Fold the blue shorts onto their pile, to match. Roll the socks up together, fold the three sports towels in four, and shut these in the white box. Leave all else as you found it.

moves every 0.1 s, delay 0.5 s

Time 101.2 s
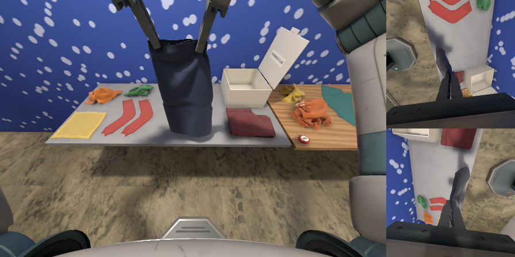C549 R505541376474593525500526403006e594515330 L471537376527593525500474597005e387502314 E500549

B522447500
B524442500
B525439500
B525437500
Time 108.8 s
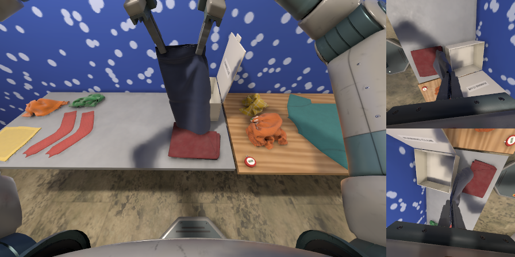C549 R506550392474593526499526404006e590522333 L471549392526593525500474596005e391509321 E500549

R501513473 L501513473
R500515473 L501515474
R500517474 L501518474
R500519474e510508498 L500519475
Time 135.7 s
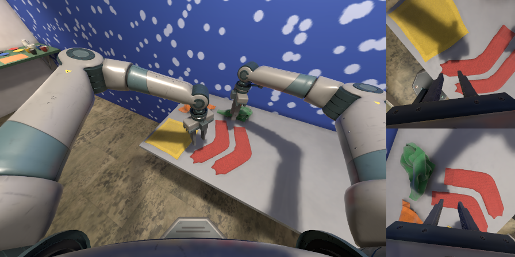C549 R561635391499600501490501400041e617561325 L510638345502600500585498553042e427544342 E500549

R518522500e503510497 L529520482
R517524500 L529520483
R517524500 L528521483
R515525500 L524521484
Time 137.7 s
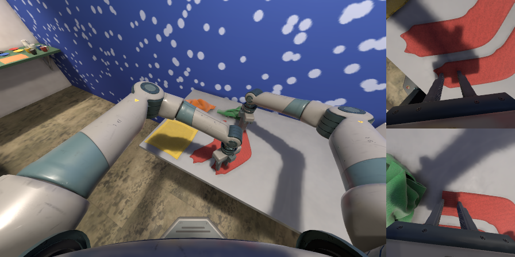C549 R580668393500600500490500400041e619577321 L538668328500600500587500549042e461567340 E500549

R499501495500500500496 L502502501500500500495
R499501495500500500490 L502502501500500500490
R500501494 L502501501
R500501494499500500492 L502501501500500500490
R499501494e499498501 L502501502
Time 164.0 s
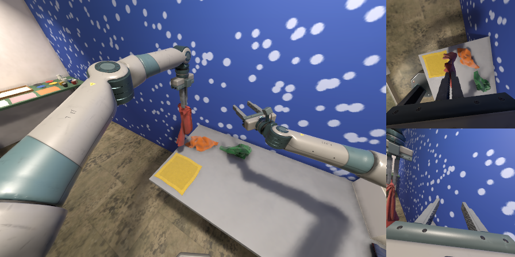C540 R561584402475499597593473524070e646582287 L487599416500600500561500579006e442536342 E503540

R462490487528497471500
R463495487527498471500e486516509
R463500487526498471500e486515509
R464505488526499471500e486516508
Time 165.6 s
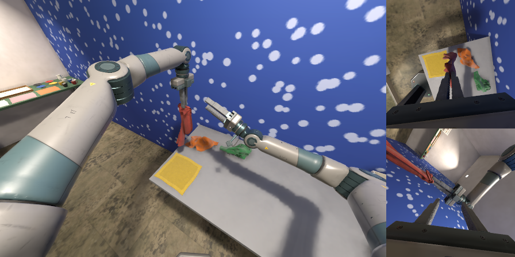C540 R515582393425471559481423439070e629602297 L487599416500600500561500579006e442536342 E503540

R491521505513504482500e491505505
R492520505512504483500e491504505
R494519505512504484500e492504504
R495516505511503486500e493504504
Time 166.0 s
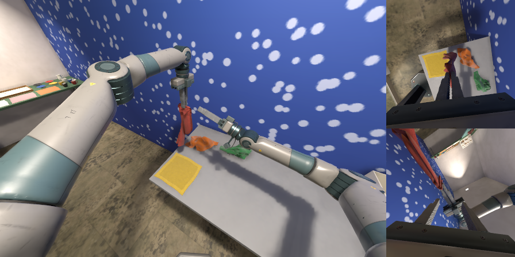C540 R509591394421479558460447425070e626606298 L487599416500600500561500579006e442536342 E503540

R496514505509503488500e493503504
R497512504508503489500
R498510504507503491500
R498509503506502492500
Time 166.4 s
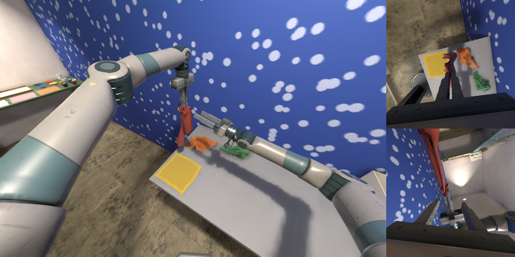C540 R507599396420487559446471421070e623609299 L487599416500600500561500579006e442536342 E503540

R498507502505502494500
R498505501503501495500
R499503500502501497500
hold
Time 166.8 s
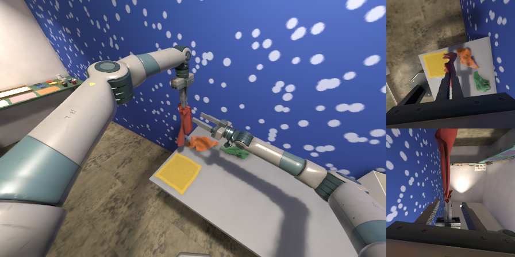C540 R506605398421492560440489420070e621611299 L487599416500600500561500579006e442536342 E503540

hold
hold
hold
hold
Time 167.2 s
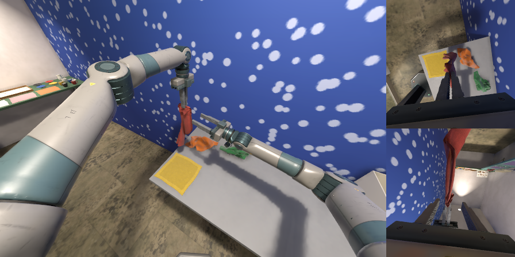C540 R505608399421495562438498421070e620611299 L487599416500600500561500579006e442536342 E503540

R498499498
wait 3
L506501491
L513503484
L520504477
L523504474e500498500
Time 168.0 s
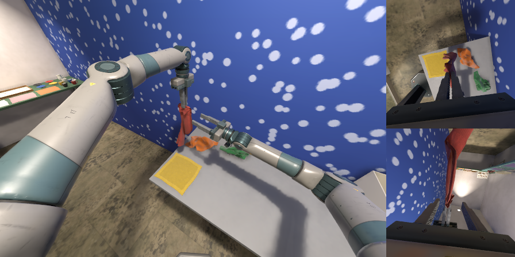C540 R505608399422495562438499421070e620612299 L487599416500600500561500579006e442536342 E503540

L525504473e505498501
L525503475e506497499
L525502476
L524501478
L524501478
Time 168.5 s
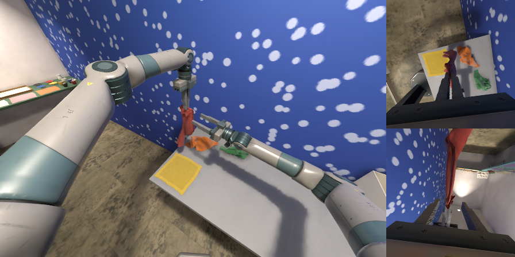C540 R505608399422495562438499421070e620612299 L492601411500600501561500579006e439535342 E503540

L523500479
L522500481
L519500483
L514500486
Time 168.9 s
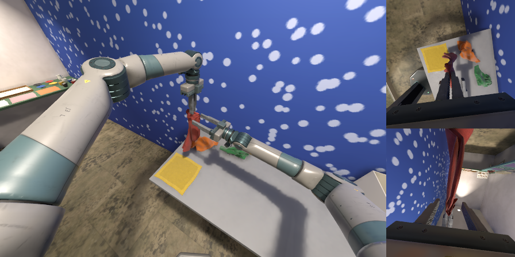C540 R505608399422495562438499421070e620612299 L502602402500600501561499579006e440533342 E503540

L509500490
L504499494
hold
hold
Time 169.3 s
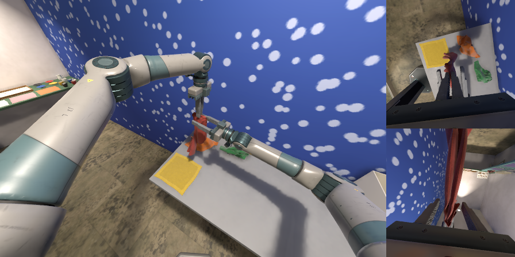C540 R505608400422495562438499421070e620612299 L511603395500600501561500579006e443533342 E503540

hold
hold
hold
hold
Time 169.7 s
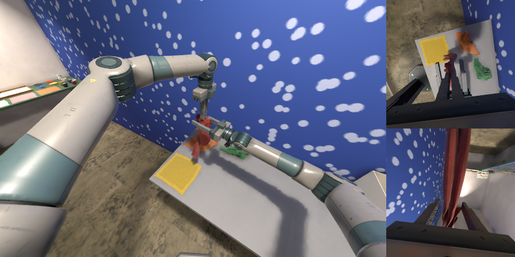C540 R505608400422495562438499421070e620612299 L514603393500600500561500579006e444533342 E503540

L498499498
hold
hold
hold
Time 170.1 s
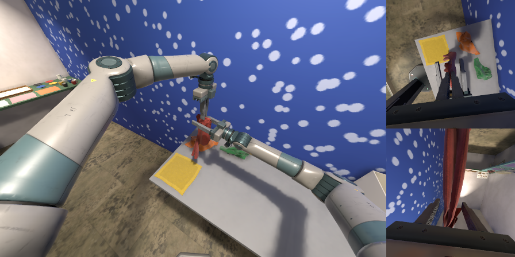C540 R505608400422495562438499421070e620612299 L514603392500600500561500579006e444533342 E503540

hold
hold
hold
hold
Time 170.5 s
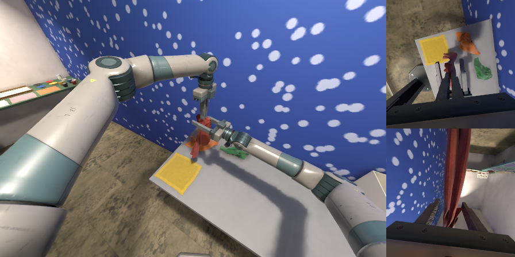C540 R505608400422495562438499421070e620612299 L514603392500600500561500579006e444533342 E503540

hold
hold
hold
hold
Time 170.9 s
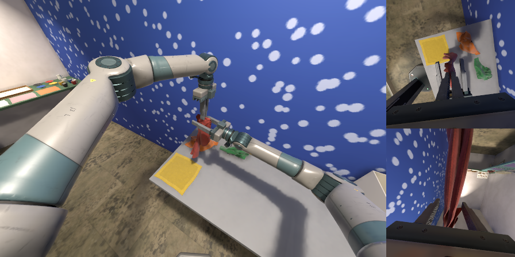C540 R505608400422495562438499421070e620612299 L514603392500600500561500579006e444533342 E503540

hold
R498499498500500500484
hold
hold
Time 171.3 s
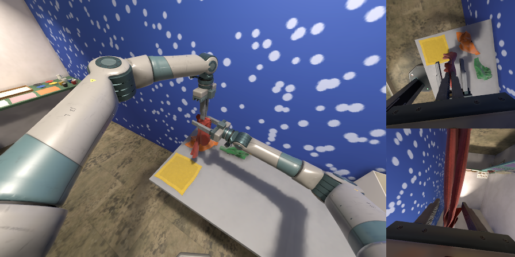C540 R505608400422495562438499421070e620612299 L514603392500600500561500579006e444533342 E503540

hold
R499498499500500499484
hold
hold
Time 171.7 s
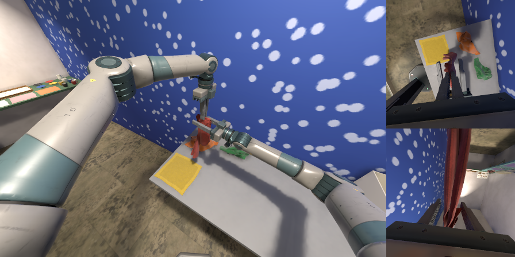C540 R505608399422495562438499421054e620612299 L514603392500600500561500579006e444533342 E503540

hold
R498499498500500500484
hold
hold
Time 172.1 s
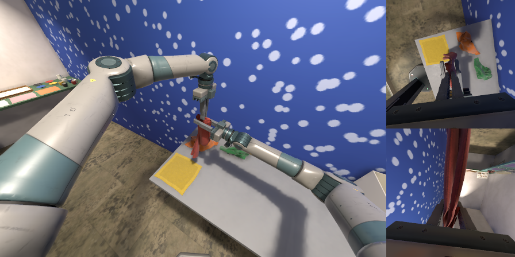C540 R505608400422495562438499421038e620611299 L514603392500600500561500579006e444533342 E503540

hold
hold
hold
hold
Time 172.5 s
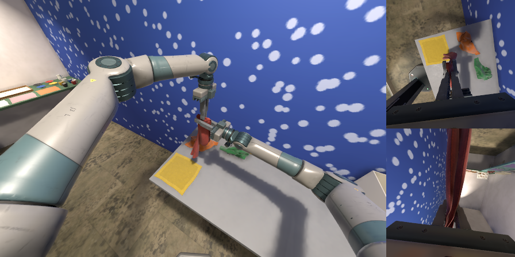C540 R505608399422495562438499421022e620611299 L514603392500600500561500579006e444533342 E503540

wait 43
R499499499501500500490
R499499499501500500490
R499499498500500500491
hold
hold
R499499499500500500497
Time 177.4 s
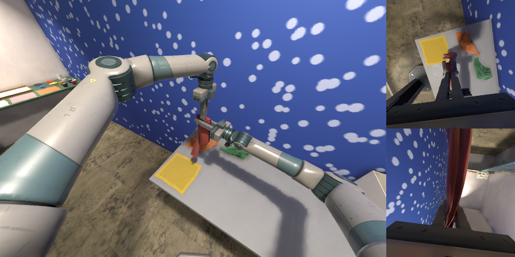C540 R505608399422495562438500421018e620612299 L514603392500600500561500579006e444533342 E503540

hold
hold
R499499499500500500497
hold
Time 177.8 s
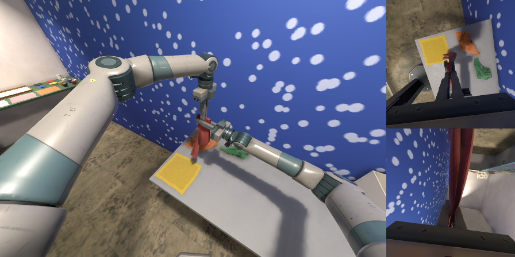C540 R505608399422495562438499421009e620612299 L514603392500600500561500579006e444533342 E503540

hold
hold
hold
hold
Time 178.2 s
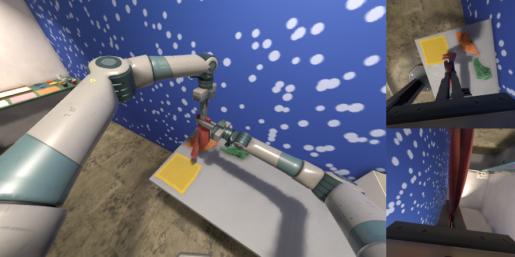C540 R505608399421495562438499421007e620611299 L514603392500600501561499579007e444533342 E503540

hold
hold
hold
hold
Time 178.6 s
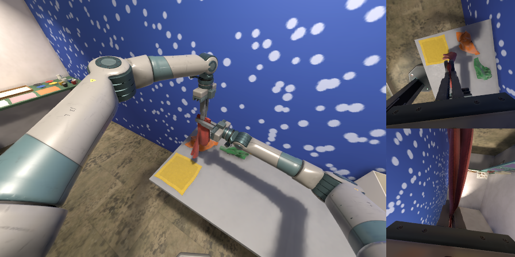C540 R505608399421495562438499421007e620611299 L514603392500600501561499579007e444533342 E503540

L498499498500500500506
hold
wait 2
L498499499500500500513
hold
